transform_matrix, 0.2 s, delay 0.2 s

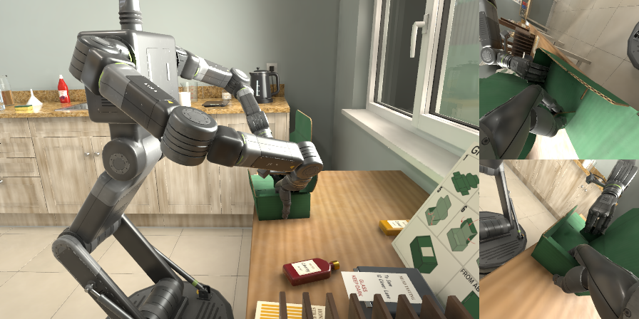R 454 -77 779, 0 0 -100, -40 92 0, 6, tips 15 43 123, 21 66 126, 4 64 124, -12 63 121, -28 89 109. L 412 154 803, 45 9 -89, -10 99 5, 0, tips 16 -39 123, 21 -50 126, 7 -50 124, -14 -48 122, -28 -49 109. Base. Camera 525 -955 1216, -21 93 -29, 98 21 -3
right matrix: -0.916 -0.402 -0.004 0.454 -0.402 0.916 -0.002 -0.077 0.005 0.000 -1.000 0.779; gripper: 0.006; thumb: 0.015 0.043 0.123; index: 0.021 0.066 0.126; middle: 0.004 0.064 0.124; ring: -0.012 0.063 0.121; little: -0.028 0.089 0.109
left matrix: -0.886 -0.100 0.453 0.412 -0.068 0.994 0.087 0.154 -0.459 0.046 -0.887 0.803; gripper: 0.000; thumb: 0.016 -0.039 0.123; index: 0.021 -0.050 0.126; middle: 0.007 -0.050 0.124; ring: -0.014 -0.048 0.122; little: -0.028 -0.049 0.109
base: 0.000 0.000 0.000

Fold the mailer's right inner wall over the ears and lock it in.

right matrix: -0.916 -0.402 -0.004 0.454 -0.402 0.916 -0.003 -0.077 0.005 -0.001 -1.000 0.778; gripper: 0.000; thumb: 0.017 0.051 0.120; index: 0.021 0.061 0.125; middle: 0.004 0.062 0.124; ring: -0.012 0.064 0.121; little: -0.028 0.090 0.109
left matrix: -0.867 -0.105 0.488 0.410 -0.066 0.993 0.096 0.156 -0.495 0.051 -0.868 0.798; thumb: 0.021 -0.078 0.101; index: 0.018 -0.024 0.112; middle: 0.005 -0.041 0.119; ring: -0.011 -0.039 0.118
